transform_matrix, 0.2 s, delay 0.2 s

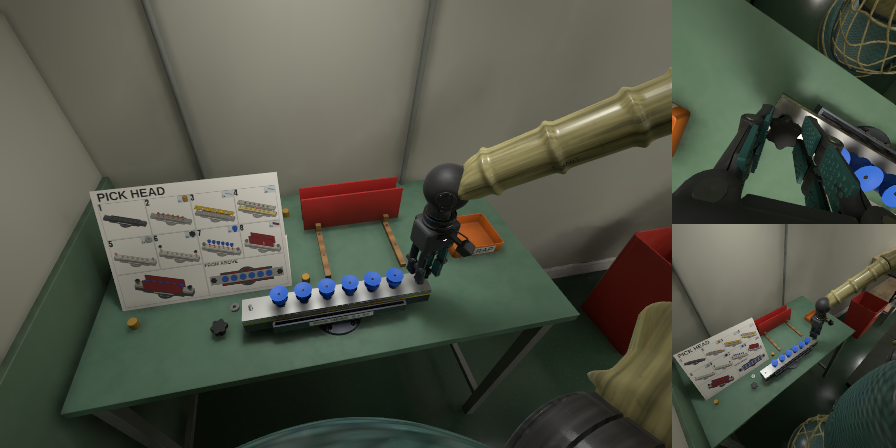R 487 -396 981, 0 0 -100, -6 100 0, 34. Base. Head -22 44. Camera 127 -32 1575, 67 -27 -70, -37 -93 0
matrix: -0.998 -0.056 -0.001 0.487 -0.056 0.998 -0.002 -0.396 0.001 -0.002 -1.000 0.981; gripper: 0.034
base: 0.000 0.000 0.000
head: -0.384 0.768

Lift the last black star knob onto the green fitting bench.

matrix: -0.932 0.363 0.001 0.483 0.363 0.932 0.000 -0.408 -0.001 0.001 -1.000 0.998; gripper: 0.025
